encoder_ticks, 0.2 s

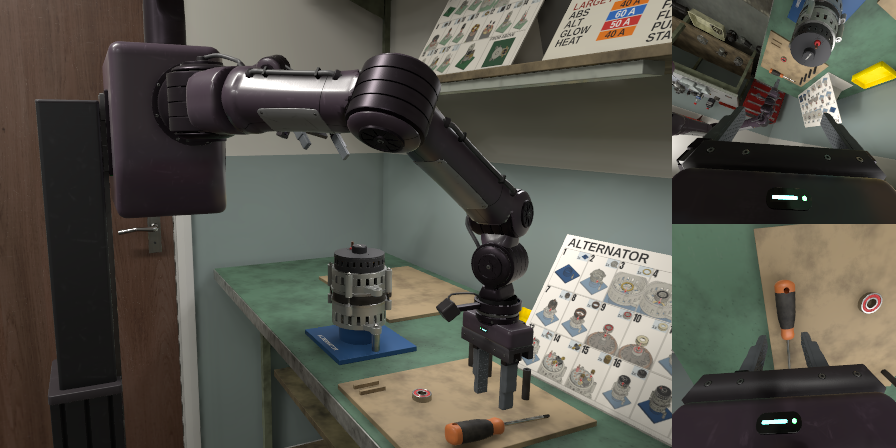R joints 91 60 -123 85 -58 3 -65, 470 -399 85, 0 0 -100, -1 100 0, 48. L joints 95 79 -73 121 -63 40 86, 422 157 442, 8 -75 -66, 93 30 -23, 110. Torso joints 887. Base. Camera -87 -1055 494, 40 90 -17, 91 -40 0
3083,2732,650,3019,1387,2081,1311,48,3128,2944,1216,3425,1336,2502,3025,110,887,0,0,2048

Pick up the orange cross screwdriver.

3084,2732,650,3020,1387,2081,1311,49,3203,2901,1157,3431,1345,2504,2989,110,886,0,0,2048
